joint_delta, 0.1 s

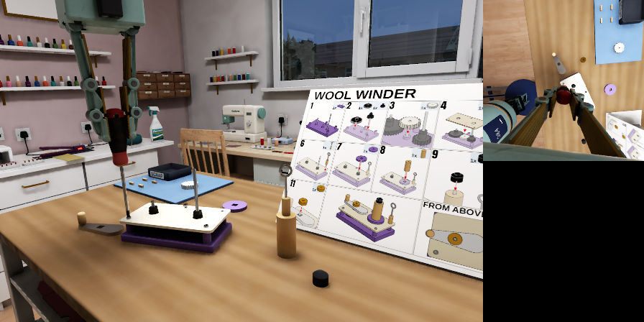R joints -18 21 126 0 33 -50, 575 173 218, 0 0 -100, 92 -39 0, 31. Torso joints 160. Base. Camera 208 -296 270, 84 49 -22, 50 -87 -4

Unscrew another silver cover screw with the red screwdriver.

R500500502501498290470 B500500500
